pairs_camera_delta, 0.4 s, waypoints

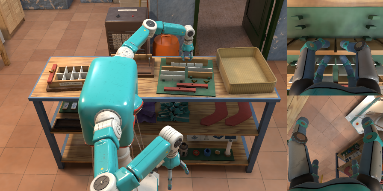R 107 316 1201, 4 76 65, 5 -65 75, 126, tips 0 -73 123, 72 0 123, 0 72 123, -72 0 123. L 309 -268 2082, 3 76 65, 79 -42 45, 34, tips 0 23 123, 24 0 123, 0 -24 124, -24 0 124. Base. Camera 1240, -4 -76 -65

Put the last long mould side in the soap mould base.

R: position x=+0 y=+0 z=+0 index index_x=+0 index_y=+0 index_z=+0 ring ring_x=+0 ring_y=+0 ring_z=+0 | L: position x=+2 y=+0 z=-1 index index_x=+0 index_y=+0 index_z=+0 middle middle_x=+0 middle_y=+0 middle_z=+0 ring ring_x=+0 ring_y=+0 ring_z=+0 | base forward=+0 left=+0 turn_left=+0.0
